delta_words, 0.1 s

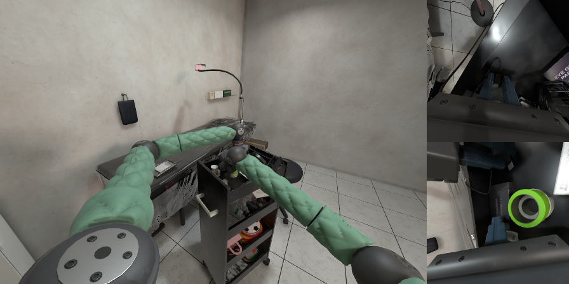R 50 460 741, -25 68 69, 52 69 -50, 0. L 153 481 805, 8 99 -14, 82 -14 -55, 20. Camera 1295, 0 38 92, 100 0 0

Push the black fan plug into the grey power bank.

R left 1 down 6 away 1 tipaway 0 L right 1
